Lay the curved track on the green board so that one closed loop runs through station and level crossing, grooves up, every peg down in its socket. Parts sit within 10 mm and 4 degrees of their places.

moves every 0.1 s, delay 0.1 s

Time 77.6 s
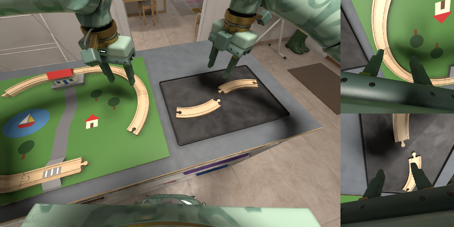C559 R542573340497600496555499416056e599537299 L468573324499600501406499533055e401516296

R545500512501518498500 L564499482500542499500
R545500512501518498500 L565500482500542499500
R545500511501518498500e519493486 L565500483500542499500
R543499510501518498500 L562499484500541500500
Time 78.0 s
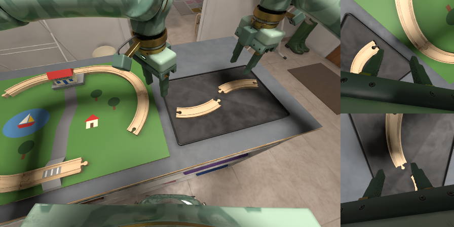C559 R558573345498600498534499406056e605537294 L492573318500600500435500576055e417518303

R540498509501518498500 L557499484500539500500
R530499507501514498500 L543500488500530499500
R519500505501509498500 L528500492500521499500
R508500502 L513499497501510499500
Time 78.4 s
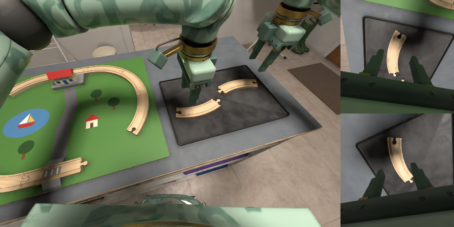C559 R573573349500600500512500401056e611535290 L513573313500600500480500598055e439522307

R503499500500501500500
hold
L499500499500500500500
hold
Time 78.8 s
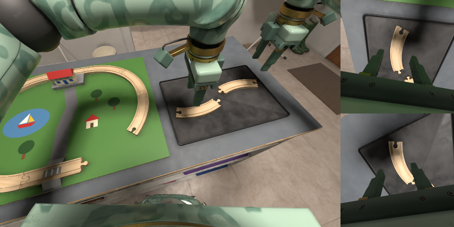C559 R575573349500600500510500400056e612535289 L515573312500600500486500599055e443523307

hold
R499499499
hold
R499499499
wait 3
R500511500 L499511500
R501524500500501500500 L499524500500501500500
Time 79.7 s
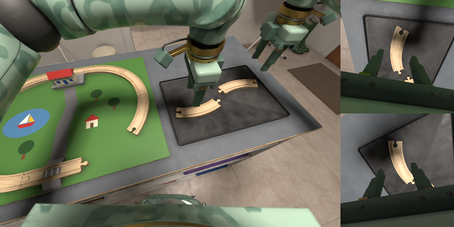C559 R574573349500600500510500400056e612535290 L515573312500600500486500599055e443523307

R501537500 L499537500e499531503
R501541500501501500500 L500541500500501500500
R500534499 L500534499
R500521499 L500521499
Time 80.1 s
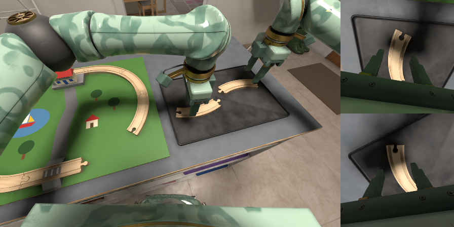C559 R575588349500600500508500400056e612543288 L515588312500600500487500599055e442534308

R500509499 L499509499
hold
hold
hold
R500504499500500500496 L501505500500500500496
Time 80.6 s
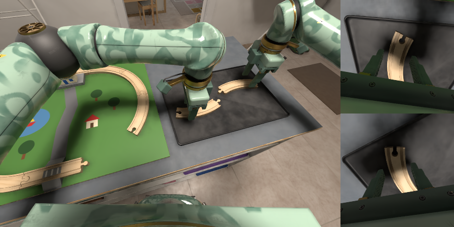C559 R575592349500600500508500400056e612546288 L514592312500600500487500599055e442538308

R499509499 L501510500
R500512499 L501512499
R500510499 L500510499
R500506499 L499506499
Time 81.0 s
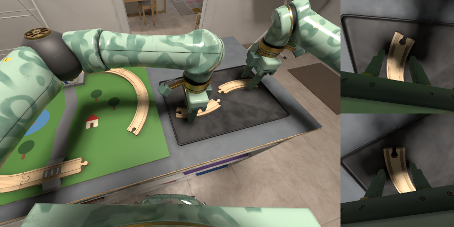C559 R575595349500600500508500400052e612548287 L515595312500600500487500599051e442540308

R499502500500500500460 L499502500500500500460
R499500500500500500460 L500500500500500500460
R500500499500500500490 L500500500500500500490
R500500499500500500490 L500500499500500500490
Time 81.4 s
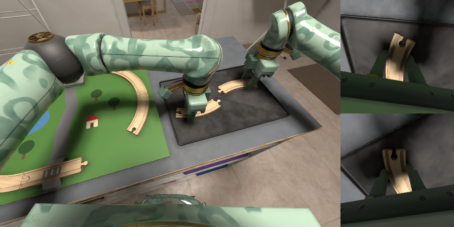C559 R575597349500600500508500400040e612549287 L515597312500600500487500599040e442541308

R500499500500500500490 L500498500500500500490
R500493500 L500491500
R500485500 L500480500500501500500
R500472499500496500500 L497465499500504500500
R498463497500489500500 L493453500500508500500
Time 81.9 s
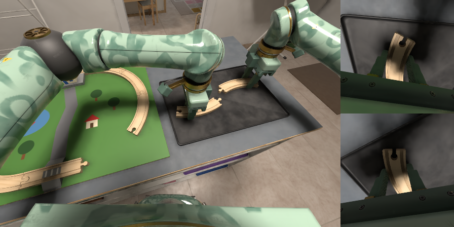C559 R575593349500600500509500400040e612545288 L515592312500600500489500599040e442536308

R493459494500476500500 L480454503500514500500e482477500
R487462489499464500500 L466463506500520500500e468487499
R480470483499456500500 L453478509500523500500
R473479477500454500500 L447489509500524500500
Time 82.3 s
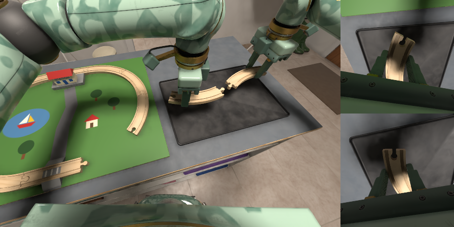C559 R572579347500600500539500408040e613537289 L507576314500600500507500600040e435529308

R470488473500453500500 L445497509500525501500
R469494472500453501500 L444499509500525501500
R468498471499452501500 L444501510500525501500e453517485
R468499471499452501500 L444501510500524501500e456519482
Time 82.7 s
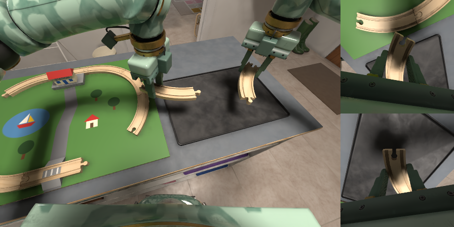C559 R561573337501600501588500453040e613532288 L485573317501600500541499591040e415532304

R467499471499452500500 L443501510500525501500
R467499472500452500500 L444501509500525501500
R468499471500452501500 L444501509500525501500
R468499472499452501500 L444500510500524501500e464507474
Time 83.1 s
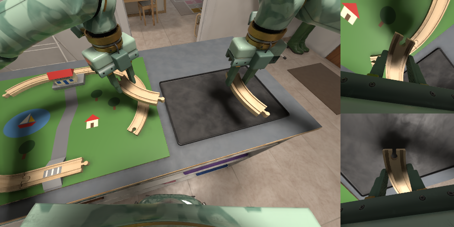C559 R547573325501600500598499520040e610530291 L462573321501600500570500571040e397539296

R468499472499453501500 L444500510500524500500e466502472
R467499471499453500500 L443501510500525500500e469501472
R468498471500453501500 L443500509500525501500e473503473
R468499472500453501500 L445500509500524501500e477502474
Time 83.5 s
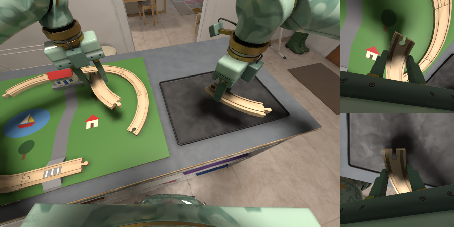C559 R532573311501600500555499583040e601526297 L436573326501600500593499538040e381541281

R469499472499453501500 L446500509500524501500e481502476
R469499472499453500500 L445500509500524500500e483502477
R469499473500453500500 L447500509500524500500e487501482
R471499475500455501500 L451499509501523500500
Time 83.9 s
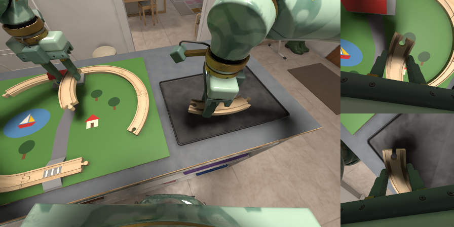C559 R521573301500600500499500600040e593524301 L416573329501600499600499509040e375542274

R478499481499465501500 L463499506501519501500
R487499487499476500500 L475499503500513501500
R494500493500488500500 L489499502
L497499501500502500500
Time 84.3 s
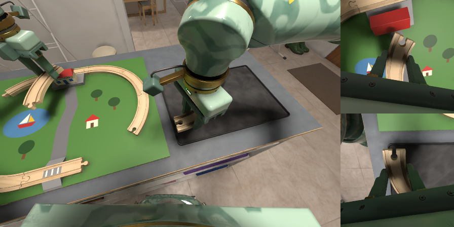C559 R511573292501600500447501585040e583520304 L399573331501600499598499481040e372543269

R500499500
hold
R500499500500500500500
hold
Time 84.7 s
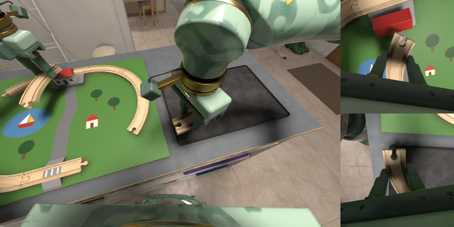C559 R511573292500600500446500584040e582520304 L399573332501600500598499480040e372543269

hold
L501499499
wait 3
B499502500
B498507499
B496514498
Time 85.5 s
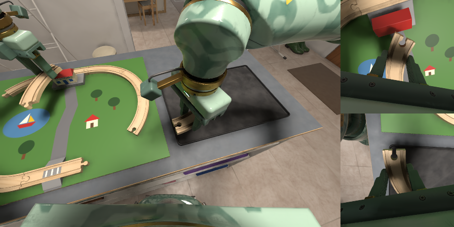C559 R511573292500600500446500584040e582520304 L399573332500600500598500480040e371543269

B493522497
B491529496
B489535495
B488541495
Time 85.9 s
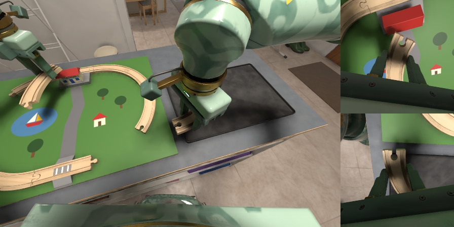C559 R511573292500600500446500584040e580520303 L399573332500600500598500480040e370543268

L500500500 B486545494
B485549493
B485550493
B485551493
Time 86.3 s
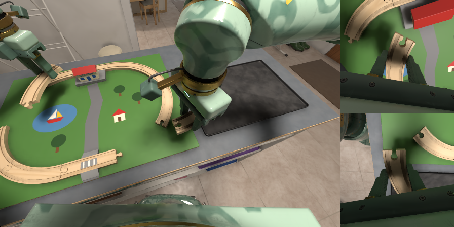C559 R511573292500600500446500584040e582520304 L399573332500600500598499480040e372543269

B485551493
B485550493
B485547494
B487542495
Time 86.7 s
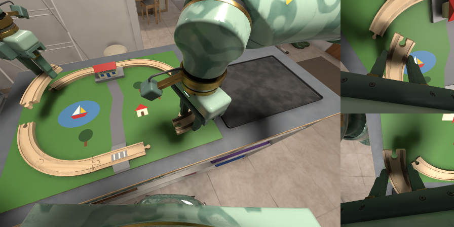C559 R511573292500600500446500584040e583520304 L399573332501600500598499480040e372543269

L501499499 B489537495
B491531496
B492525497
B494518498
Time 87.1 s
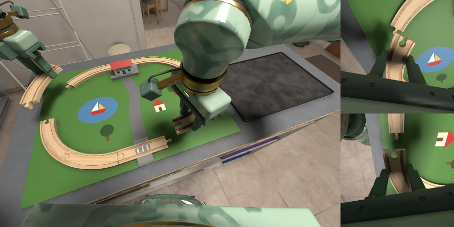C559 R511573292500600500446500584040e583520304 L400573332501600500598499480040e372543269

B497510498
hold
R502500500
hold
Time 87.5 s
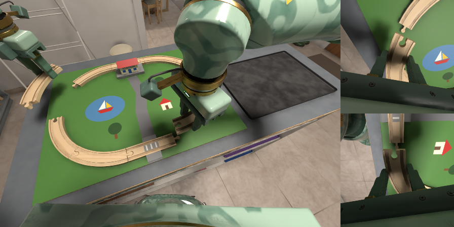C559 R511573292500600500446500584040e583520304 L400573332501600500598499480040e372543269

hold
hold
hold
R501520501498501502500 L503519501503500500500
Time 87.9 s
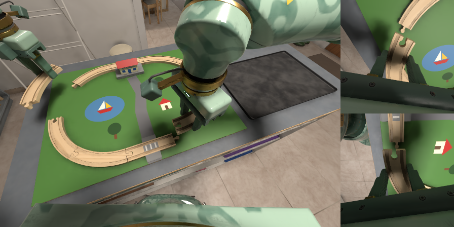C559 R511573292500600500446500584040e583520304 L399573332501600500598499480040e372543269

R501540503496501504500 L505538502505501500500
R501545502497501504500 L505544501
R501534501 L502533500
R500518499 L500518499501500500500
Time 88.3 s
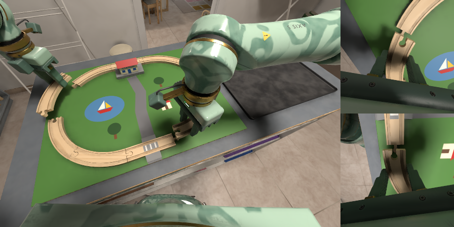C559 R511585293496600496447502585040e585530304 L401585332500600504598500479040e372550266

R500506499500500500500 L500506499
R500500499
hold
hold
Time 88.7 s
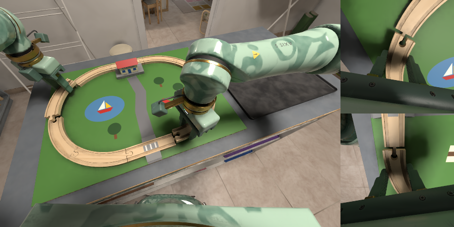C559 R511590293496600496447501585040e586533304 L401590332500600505598501479040e372553265

hold
R501499500
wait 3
R500501499 L500500500
R499502499 L499501500
